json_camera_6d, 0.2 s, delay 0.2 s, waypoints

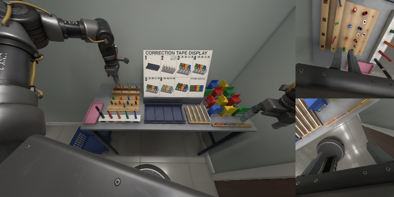R 478 102 422, 0 65 76, 96 21 -18, 110. L -203 -115 651, 0 66 75, -1 75 -66, 16. Camera 597, 0 -65 -76
{"right": {"position": [0.478, 0.102, 0.422], "rotation": [0.273, -0.730, 0.627, 0.962, 0.206, -0.178], "gripper": 0.110}, "left": {"position": [-0.203, -0.115, 0.651], "rotation": [1.000, 0.003, -0.008, -0.007, 0.751, -0.660], "gripper": 0.016}}

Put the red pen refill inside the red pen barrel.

{"right": {"position": [0.478, 0.102, 0.422], "rotation": [0.273, -0.729, 0.627, 0.962, 0.207, -0.178], "gripper": 0.110}, "left": {"position": [-0.206, -0.134, 0.684], "rotation": [1.000, 0.005, -0.011, -0.011, 0.756, -0.654], "gripper": 0.016}}
